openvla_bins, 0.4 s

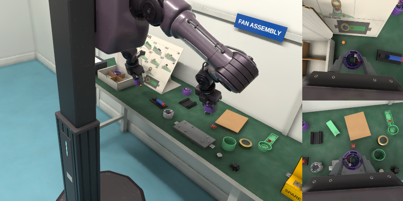R 273 27 1241, 24 61 75, 69 44 -58, 52. L -76 -119 1574, 19 66 72, 69 44 -58, 53. Base. Camera 829, 9 -84 -53

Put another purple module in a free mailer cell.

128 128 128 128 128 128 99 82 67 130 128 128 128 99 128 128 128
